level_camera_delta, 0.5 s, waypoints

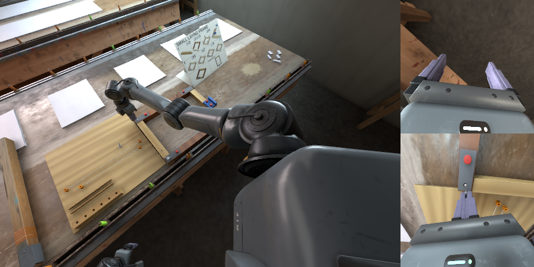R -383 699 503, 1 100 0, 84 -1 -55, 3. L -316 870 -157, 0 100 0, -12 0 -99, 94. Base. Head -83 60. Camera 1564, 0 87 50, 100 0 0

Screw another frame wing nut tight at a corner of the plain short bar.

R504503507500496500498 L500500499 B500500500
